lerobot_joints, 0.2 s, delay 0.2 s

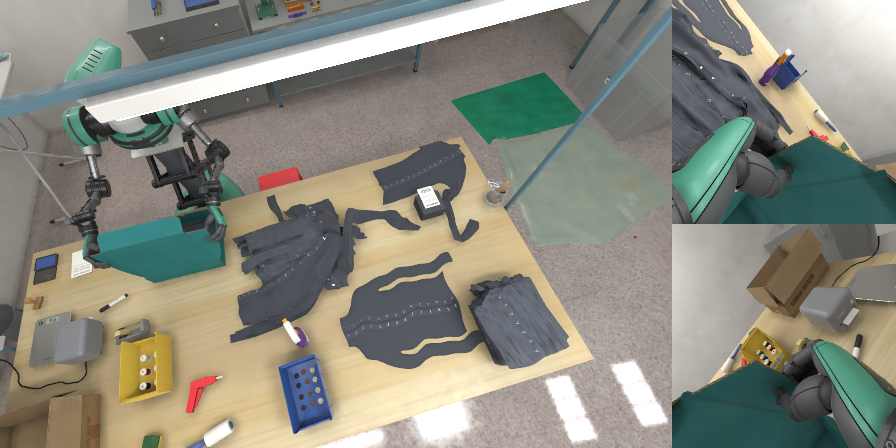R joints 48 14 -16 90 13 -59 104, 732 -145 280, 66 69 -29, 63 -73 -28, 1, tips 15 43 121, 21 55 123, 4 63 125, -13 73 122, -27 70 109. L joints 51 27 -8 78 38 -53 85, 748 282 279, 62 -73 -29, -66 -69 29, 2, tips 15 -43 120, 21 -56 123, 4 -64 125, -12 -74 122, -27 -72 109. Torso joints 229. Base. Camera 1425 761 1450, -44 5 -90, 26 96 -8
{"right_j1.pos": 47.6, "right_j2.pos": 13.6, "right_j3.pos": -15.7, "right_j4.pos": 89.6, "right_j5.pos": 12.6, "right_j6.pos": -58.7, "right_j7.pos": 104.0, "right_grip.pos": 1, "right_thumb_x.pos": 14.7, "right_thumb_y.pos": 42.8, "right_thumb_z.pos": 121.1, "right_index_x.pos": 20.8, "right_index_y.pos": 54.9, "right_index_z.pos": 123.2, "right_middle_x.pos": 3.7, "right_middle_y.pos": 62.9, "right_middle_z.pos": 125.0, "right_ring_x.pos": -12.6, "right_ring_y.pos": 72.7, "right_ring_z.pos": 122.3, "right_little_x.pos": -26.9, "right_little_y.pos": 69.7, "right_little_z.pos": 109.1, "left_j1.pos": 50.6, "left_j2.pos": 26.9, "left_j3.pos": -8.4, "left_j4.pos": 78.2, "left_j5.pos": 38.5, "left_j6.pos": -52.9, "left_j7.pos": 84.6, "left_grip.pos": 2, "left_thumb_x.pos": 14.9, "left_thumb_y.pos": -42.9, "left_thumb_z.pos": 120.5, "left_index_x.pos": 20.7, "left_index_y.pos": -55.5, "left_index_z.pos": 123.1, "left_middle_x.pos": 4.1, "left_middle_y.pos": -63.7, "left_middle_z.pos": 124.8, "left_ring_x.pos": -12.3, "left_ring_y.pos": -73.6, "left_ring_z.pos": 122.5, "left_little_x.pos": -27.1, "left_little_y.pos": -72.1, "left_little_z.pos": 109.3, "t1.pos": 228.6, "forward.pos": 0.0, "left.pos": 0.0, "turn_left.pos": 0.0}

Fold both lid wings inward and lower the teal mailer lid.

{"right_j1.pos": 53.7, "right_j2.pos": 11.7, "right_j3.pos": -27.0, "right_j4.pos": 91.5, "right_j5.pos": -1.1, "right_j6.pos": -78.6, "right_j7.pos": 119.5, "right_grip.pos": 0, "right_thumb_x.pos": 18.0, "right_thumb_y.pos": 58.8, "right_thumb_z.pos": 114.2, "right_index_x.pos": 20.2, "right_index_y.pos": 46.4, "right_index_z.pos": 119.9, "right_middle_x.pos": 4.7, "right_middle_y.pos": 52.3, "right_middle_z.pos": 120.6, "right_ring_x.pos": -12.2, "right_ring_y.pos": 64.8, "right_ring_z.pos": 120.3, "right_little_x.pos": -27.4, "right_little_y.pos": 68.4, "right_little_z.pos": 109.1, "left_j1.pos": 51.1, "left_j2.pos": 24.0, "left_j3.pos": -14.0, "left_j4.pos": 88.6, "left_j5.pos": 16.6, "left_j6.pos": -69.8, "left_j7.pos": 103.7, "left_grip.pos": 0, "left_thumb_x.pos": 18.0, "left_thumb_y.pos": -56.7, "left_thumb_z.pos": 114.9, "left_index_x.pos": 19.9, "left_index_y.pos": -46.3, "left_index_z.pos": 119.4, "left_middle_x.pos": 4.0, "left_middle_y.pos": -54.1, "left_middle_z.pos": 120.9, "left_ring_x.pos": -12.2, "left_ring_y.pos": -65.5, "left_ring_z.pos": 120.3, "left_little_x.pos": -27.0, "left_little_y.pos": -71.0, "left_little_z.pos": 109.3, "t1.pos": 228.8, "forward.pos": 0.1, "left.pos": -0.1, "turn_left.pos": 0.0}
